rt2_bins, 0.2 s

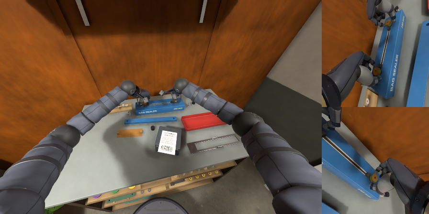R 714 -97 70, 9 -17 -98, 97 24 5, 17, tips 15 24 124, 15 69 125, 7 43 72, -10 40 63, -21 39 57. L 679 107 72, 15 13 -98, -79 61 -4, 18, tips 15 -24 125, 15 -70 126, 6 -44 72, -10 -40 65, -21 -39 59. Base. Head 0 43. Camera 133 0 546, 73 0 -68, 0 -100 0

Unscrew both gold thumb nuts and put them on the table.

0 128 127 128 128 128 74 219 128 131 128 128 126 128 127 128 129 128 128 129 128 128 129 128 128 129 129 128 75 223 128 123 128 128 133 128 128 128 129 128 128 128 128 128 128 128 128 128 128 128
